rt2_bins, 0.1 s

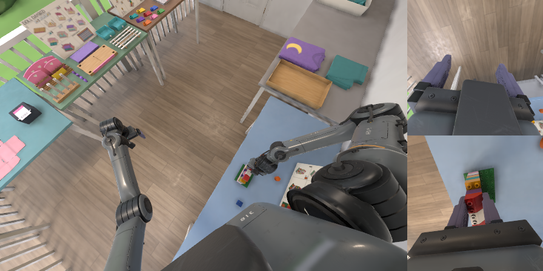R 117 -312 901, 0 0 -100, -91 -41 0, 31. L 607 188 979, 0 0 -100, 0 -100 0, 94. Base. Camera 205 -28 1731, 27 -17 -95, -53 -85 0

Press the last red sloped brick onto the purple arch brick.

0 128 128 128 128 128 128 135 128 128 128 128 128 128 0 128 128 128
